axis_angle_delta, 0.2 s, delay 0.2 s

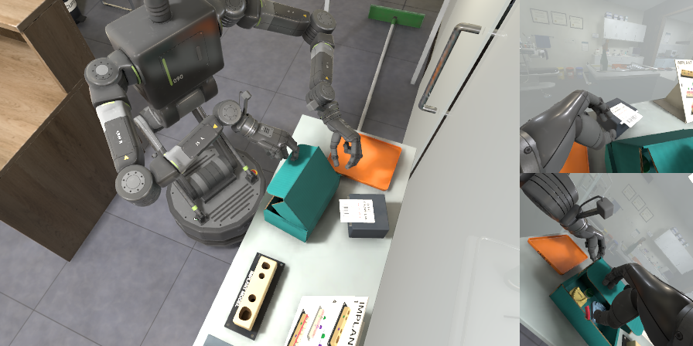R 451 50 185, 29 8 -95, 78 55 29, 49, tips 15 15 125, 23 79 125, 6 79 125, -10 41 66, -22 39 59. L 582 181 144, 46 -56 -69, -88 -38 -27, 22, tips 15 -29 125, 24 -65 125, 7 -65 125, -10 -41 66, -22 -40 59. Base. Camera 900 -376 1135, -41 30 -86, 67 74 -5

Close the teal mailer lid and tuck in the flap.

right position: 0.0 0.0 -0.1; rotation: -0.11 0.96 -0.25 0.1; thumb: 0.0 0.0 0.0; index: 0.0 0.0 0.0; middle: -0.1 0.0 -0.1; ring: 0.0 0.0 0.0; little: 0.0 0.0 -0.1
left position: 1.4 -2.3 0.2; rotation: 0.49 0.20 -0.85 18.0; thumb: 0.0 0.0 0.0; index: 0.0 0.0 0.0; middle: 0.0 0.0 0.0; ring: 0.0 0.0 0.0; little: 0.0 0.0 0.0
base: 0.0 0.0 0.0
